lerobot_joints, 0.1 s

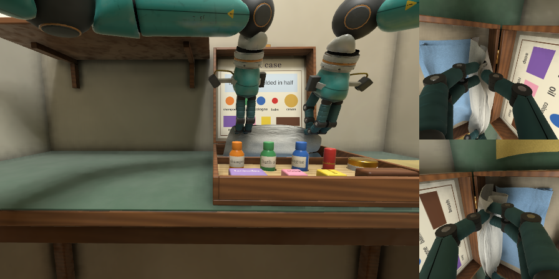R joints 111 81 -69 107 -105 75 56, 623 -263 91, 50 -1 -87, -87 0 -50, 0, tips 0 -8 143, 12 6 144, -12 7 145. L joints 126 26 -72 74 -114 88 75, 636 -82 101, 49 0 -87, 87 0 49, 0, tips 0 -4 143, 12 -22 145, -12 -21 146. Torso joints 332. Base. Head 0 7. Camera 181 0 115, 99 0 -12, 0 -100 0
{"right_j1.pos": 110.9, "right_j2.pos": 81.2, "right_j3.pos": -69.1, "right_j4.pos": 107.4, "right_j5.pos": -105.0, "right_j6.pos": 74.6, "right_j7.pos": 55.8, "right_grip.pos": 0, "right_thumb_x.pos": 0.0, "right_thumb_y.pos": -7.5, "right_thumb_z.pos": 143.3, "right_index_x.pos": 11.5, "right_index_y.pos": 6.3, "right_index_z.pos": 144.5, "right_middle_x.pos": -11.5, "right_middle_y.pos": 6.6, "right_middle_z.pos": 144.7, "left_j1.pos": 126.1, "left_j2.pos": 26.4, "left_j3.pos": -72.0, "left_j4.pos": 73.8, "left_j5.pos": -113.5, "left_j6.pos": 87.5, "left_j7.pos": 74.7, "left_grip.pos": 0, "left_thumb_x.pos": 0.0, "left_thumb_y.pos": -4.1, "left_thumb_z.pos": 142.9, "left_index_x.pos": 11.5, "left_index_y.pos": -21.7, "left_index_z.pos": 145.1, "left_middle_x.pos": -11.5, "left_middle_y.pos": -20.9, "left_middle_z.pos": 145.8, "t1.pos": 332.4, "forward.pos": 0.0, "left.pos": 0.0, "turn_left.pos": 0.0, "pan.pos": -0.1, "tilt.pos": 6.8}

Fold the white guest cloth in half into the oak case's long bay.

{"right_j1.pos": 110.8, "right_j2.pos": 80.5, "right_j3.pos": -69.3, "right_j4.pos": 106.4, "right_j5.pos": -102.0, "right_j6.pos": 76.5, "right_j7.pos": 54.6, "right_grip.pos": 0, "right_thumb_x.pos": 0.0, "right_thumb_y.pos": 3.6, "right_thumb_z.pos": 137.8, "right_index_x.pos": 11.5, "right_index_y.pos": -1.8, "right_index_z.pos": 140.8, "right_middle_x.pos": -11.5, "right_middle_y.pos": -1.6, "right_middle_z.pos": 141.2, "left_j1.pos": 125.2, "left_j2.pos": 25.9, "left_j3.pos": -71.2, "left_j4.pos": 72.5, "left_j5.pos": -110.7, "left_j6.pos": 88.6, "left_j7.pos": 73.4, "left_grip.pos": 0, "left_thumb_x.pos": 0.0, "left_thumb_y.pos": -17.7, "left_thumb_z.pos": 134.4, "left_index_x.pos": 11.5, "left_index_y.pos": -11.7, "left_index_z.pos": 142.1, "left_middle_x.pos": -11.5, "left_middle_y.pos": -7.5, "left_middle_z.pos": 141.3, "t1.pos": 332.4, "forward.pos": 0.0, "left.pos": 0.1, "turn_left.pos": 0.0, "pan.pos": -0.1, "tilt.pos": 6.9}
